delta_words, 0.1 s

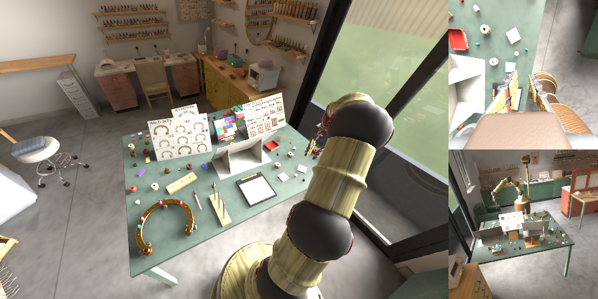R 479 662 607, 0 100 0, 59 0 -81, 27. Base. Camera 951, 0 72 70, 100 0 0

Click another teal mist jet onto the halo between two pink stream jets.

R right 44 down 30 away 14 cw 4 B500500500
